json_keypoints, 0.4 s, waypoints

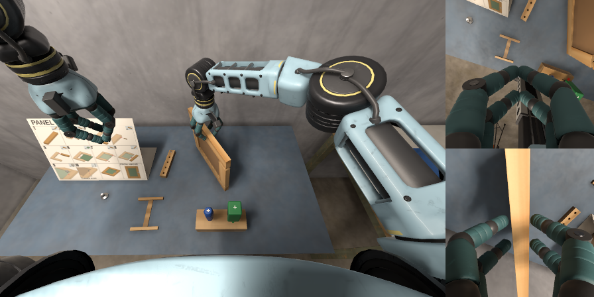R 517 59 266, -1 2 -100, -50 87 2, 26, tips 18 -21 130, 19 21 131, -19 21 131, -19 -20 130. L 361 269 449, 0 0 -100, 34 -94 0, 0, tips 18 4 131, 19 -8 131, -19 -6 131, -19 6 131. Base. Head 0 55. Camera 126 2 719, 57 0 -82, 0 -100 0
{"right": {"points": [517.4, 56.0, 386.3, 527.8, 39.0, 265.8, 505.3, 78.6, 266.9], "thumb": [18.2, -21.0, 130.1], "index": [18.6, 20.7, 130.8], "middle": [-18.6, 21.4, 130.9], "ring": [-18.6, -19.5, 130.4]}, "left": {"points": [360.8, 269.6, 568.7, 364.0, 260.1, 448.7, 357.2, 278.9, 448.7], "thumb": [18.5, 4.4, 131.3], "index": [18.6, -7.8, 131.4], "middle": [-18.6, -6.3, 131.1], "ring": [-18.6, 6.4, 130.8]}, "base": [0.0, 0.0, 0.000], "head": [-0.002, 0.961]}

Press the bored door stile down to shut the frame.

{"right": {"points": [517.1, 56.0, 419.4, 529.0, 36.4, 298.8, 503.4, 81.2, 300.1], "thumb": [18.2, -23.7, 130.7], "index": [18.6, 24.0, 130.8], "middle": [-18.6, 24.0, 130.9], "ring": [-18.6, -23.3, 131.1]}, "left": {"points": [360.8, 269.8, 568.4, 364.1, 260.3, 448.5, 357.3, 279.1, 448.4], "thumb": [18.5, 1.5, 129.3], "index": [18.6, -2.8, 128.4], "middle": [-18.6, -2.3, 129.1], "ring": [-18.6, 2.4, 128.8]}, "base": [0.2, 0.0, 0.000], "head": [0.001, 0.961]}
